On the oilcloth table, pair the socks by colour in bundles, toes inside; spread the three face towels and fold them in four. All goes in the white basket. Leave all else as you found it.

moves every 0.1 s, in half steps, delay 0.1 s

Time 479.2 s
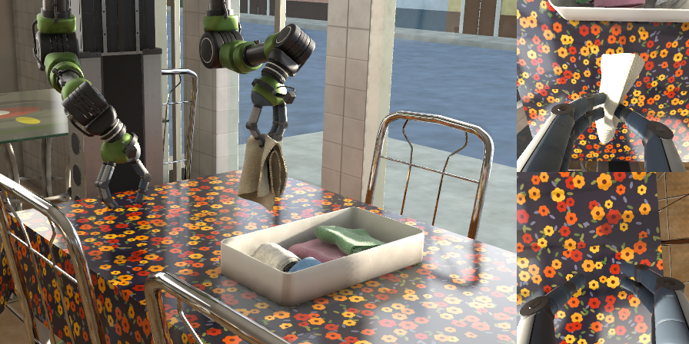C515 R429624659510598486418500443048t500467645i512532646m488532647e375549734 L511595690501600500417501444003t500518644i512497646m488498645e478550772

L580484496503500495500
L580486498503500495500
L580486498503500495500
L580488498504500493500
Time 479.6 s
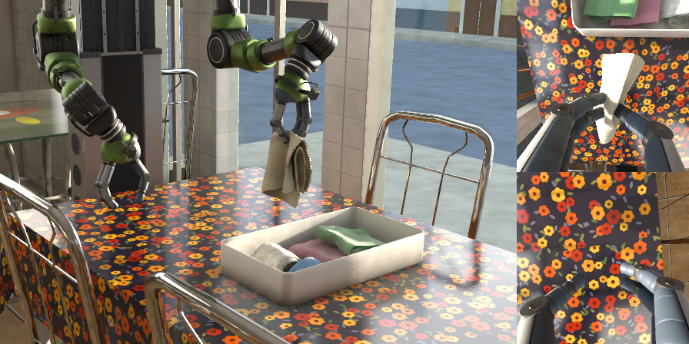C515 R429624659510598486418500443048t500467645i512532646m488532647e375549734 L525592690503600502417504444003t500517644i512497646m488498645e484549766

L580488496506500493500
L580490496506500493500
L581492495506500493500
L581494495504500491500
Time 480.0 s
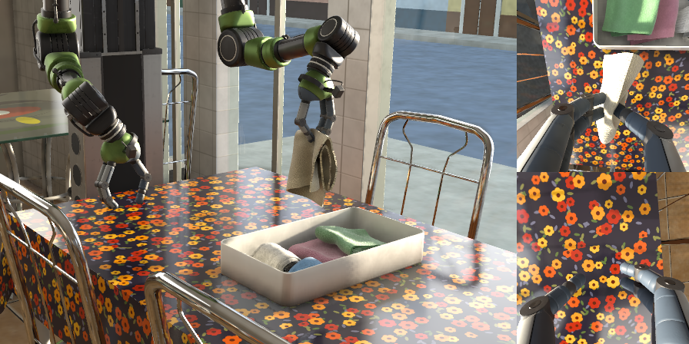C515 R429624659510598486418500443048t500467645i512532646m488532647e375549734 L540591689507600505418508444003t500517644i512497646m488498645e491547759

L579494492504500491500
L580496490504500493500
L579496486504500493500
L579498486504500493500
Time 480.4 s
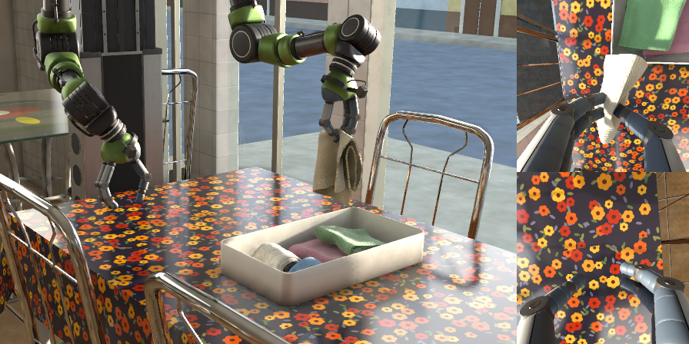C515 R429624659510598486418500443048t500467645i512532646m488532647e375549734 L554590687511599508418513444003t500517644i512497646m488498646e500544753

L579498484506500491500
L579500484506500491500
L579500482506500491500
L577502482504500491500
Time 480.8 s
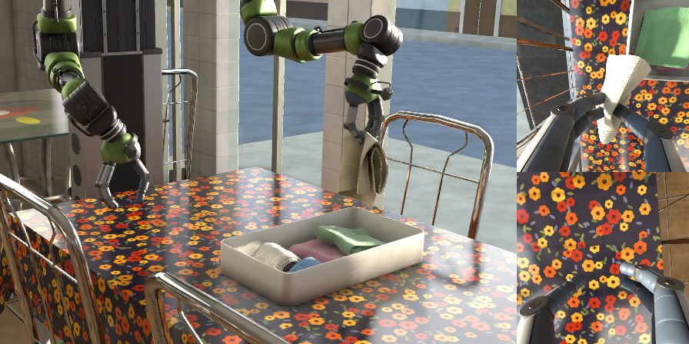C515 R429624659510598486418500443048t500467645i512532646m488532647e375549734 L569591684516598511419519445003t500517644i512497646m488498646e509538746

L577502482504500491500
L576502479504500491500
L574504477504500491500
L573506472503500486500
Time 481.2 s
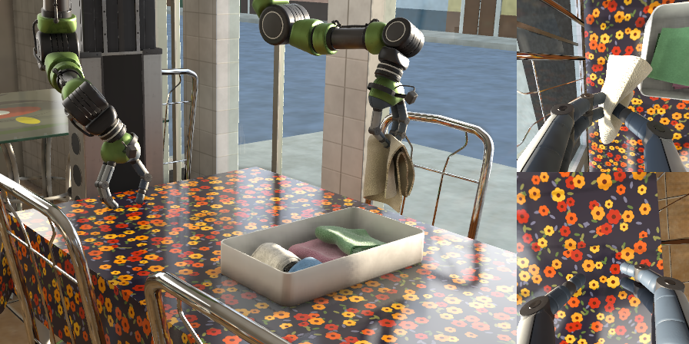C515 R429624659510598486418500443048t500467645i512532646m488532647e375549734 L583591681520597514420525445003t500517644i512497646m488498646e518530740

L570510470498500481500
L562522468494500478500
L549538470492500478500
L536550473492500480500
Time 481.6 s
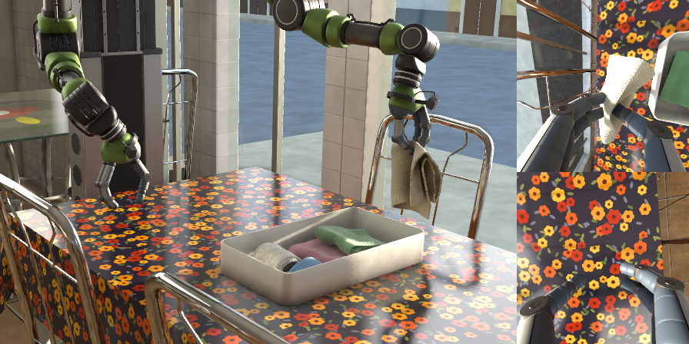C515 R429624659510598486418500443048t500467645i512532646m488532647e375549734 L595595675530594513423532445003t500517644i512497646m488497646e527521733

L523554478492500482500
L513548486493500486500
L506536491494500489500
L503518495495500493500
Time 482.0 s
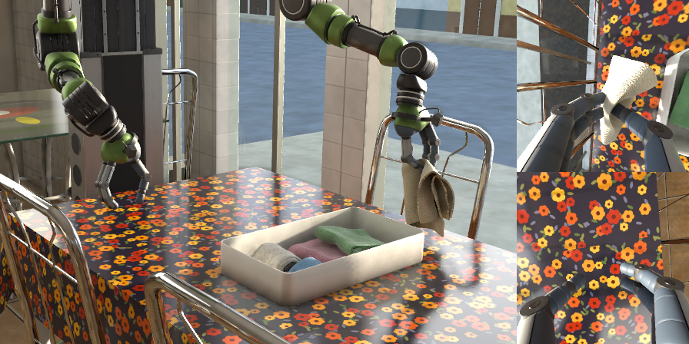C515 R429624659510598486418500443048t500467645i512532646m488532647e375549734 L600604671539592510427537443003t500517644i512496646m488497646e530514729

hold
hold
hold
hold
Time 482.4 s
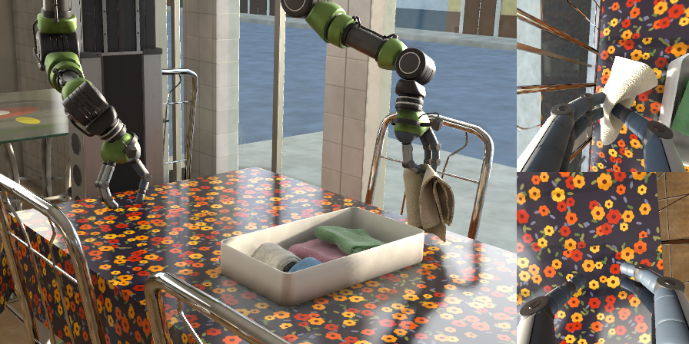C515 R429624659510598486418500443048t500467645i512532646m488532647e375549734 L601606670541591508427538443003t500517644i512496646m488497646e531512728

L497498504
hold
L497496504
R498498502 Le493514505
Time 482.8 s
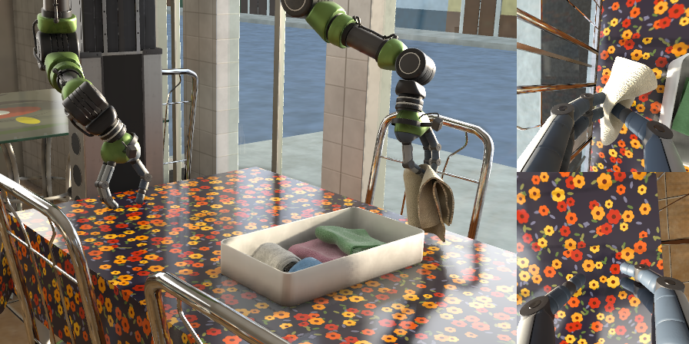C515 R429624659510598486418500443048t500467645i512532646m488532647e375549734 L601606670541591508427538443003t500517644i512496646m488497646e531512728

Le490526508
Re500516502 Le488536510
R500498502e500520502 L496496501e488540510
Re500526502 Le488546510
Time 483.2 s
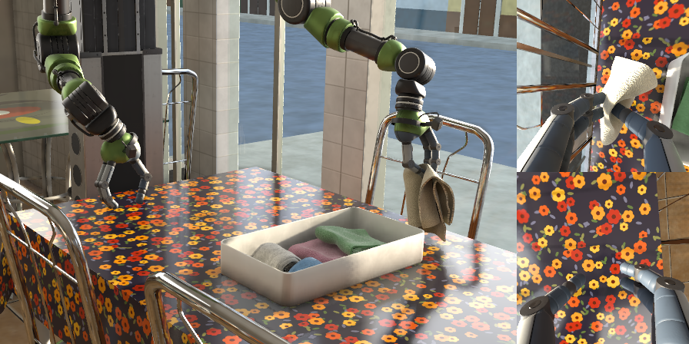C515 R429624659510598486418500443048t500467645i512532646m488532647e375550734 L601606671541591508427538443003t500517644i512496646m488497646e530516729

Re500532502 Le488550510
Re499536504 Le488552510
Re499540504 Le490556508
Re500544502 Le492556509
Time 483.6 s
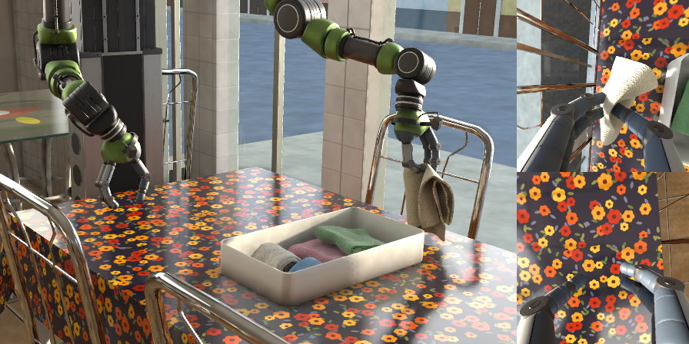C515 R429624659510598485418500443048t500467645i512532646m488532647e374555735 L601605670541591508427538443003t500517644i512496646m488497646e527525731

Re500548502 Le492558507
Re500550500 Le495558505
R498498500e500552500 Le495558503
Re500552498 Le498556502
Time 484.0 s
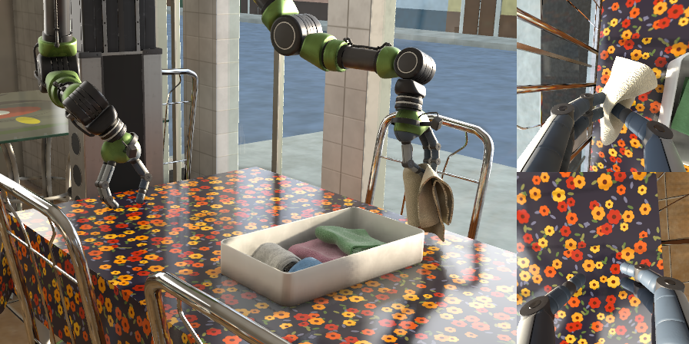C515 R429624659510598485418500443048t500467645i512532646m488532647e374565736 L600606671541591508427538443003t500517644i512496646m488497646e526539733

Re500552498 Le498554500
Re501552496 L500496502e500552500
Re503554495 Le500550498
Re503554495 Le502550498
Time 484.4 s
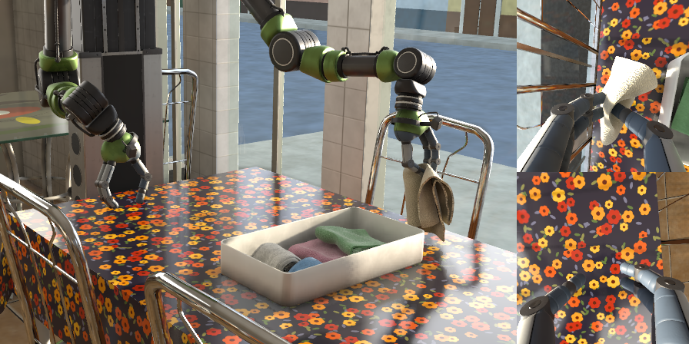C515 R429623659510598485418500443048t500467645i512532646m488532647e374572736 L601605671541591508427538443003t500517644i512496646m488497646e525546733

Re504554493 Le503548496
Re504554491 Le503546496
Re504554489 Le505544495
R498500502e504550489 L498498500e505540495
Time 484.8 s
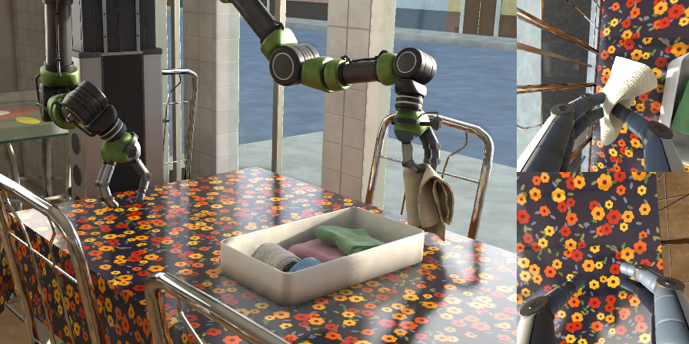C515 R429623659510598485418500443048t500467645i512532646m488532647e374582735 L601605671541591508427538443003t500517644i512496646m488497646e525555733

Re504544489 Le505534495
Re504538491 Le503528495
Re504532491 L498498502e503524496
Re504526491 Le503520496
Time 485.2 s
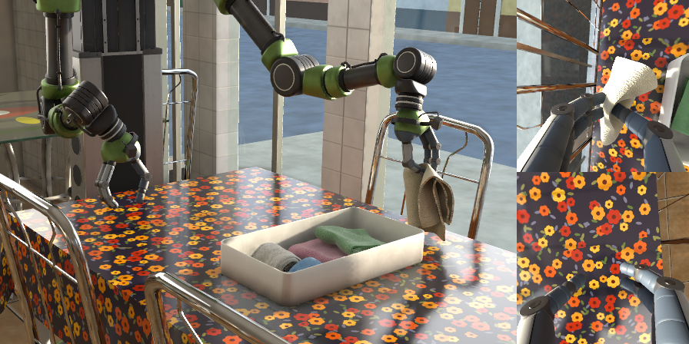C515 R429623659510598485418500443048t500467645i512532646m488532647e375590734 L601605670541591508427538443003t500517644i512496646m488497646e526562732

L498500502
R500502500e503512495 Le502508498
hold
hold
